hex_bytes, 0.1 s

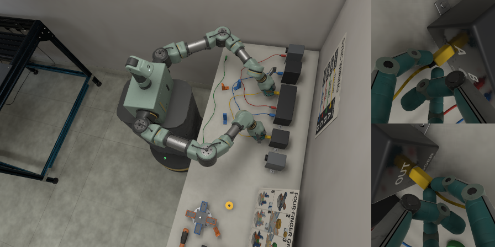R 190 1386 444, 47 87 -14, -83 49 25, 14, tips 0 28 101, 9 1 145, -8 -1 145. L 275 1383 720, 48 87 -14, 83 -50 -25, 20, tips 0 -28 101, 14 -1 144, -12 0 143. Base. Camera 1437, -17 91 37, 98 19 0

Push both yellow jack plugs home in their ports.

800800800800800800DEB800800800800800800800800800800800800800800800C558008008008307D98097B47C9818800800800
